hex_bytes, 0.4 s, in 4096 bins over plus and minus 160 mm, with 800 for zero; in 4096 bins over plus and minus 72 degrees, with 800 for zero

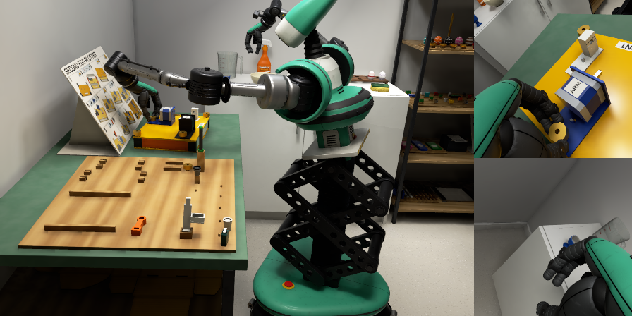R 88 326 2099, 0 100 0, -69 0 72, 26, tips 15 26 124, 24 68 125, 7 67 125, -10 40 66, -22 39 59. L -279 465 1484, 14 99 -9, -52 -1 -86, 16, tips 16 -31 124, 23 -63 124, 6 -61 124, -10 -41 57, -21 -40 52. Base. Camera 1378, 1 38 92, 100 -3 0

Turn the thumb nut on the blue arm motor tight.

800800800800800800B998008008008008008008008008008008008008008008008078117F78DD80D2F4C8A7FA8A182A80E7A38108017CD80E80080080080080D8187FE801800
